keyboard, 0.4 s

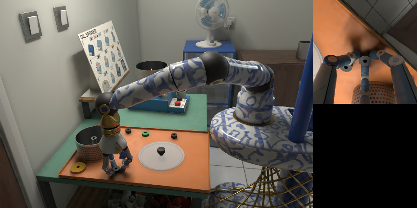R -162 575 668, 0 100 0, -100 0 1, 24, tips 0 -20 147, 17 10 147, -18 11 146. Base. Camera 594, -2 44 90, 100 4 0

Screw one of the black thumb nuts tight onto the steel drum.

> x18 thumb 0 5 -3 index -7 -4 -5 middle 7 -5 -3
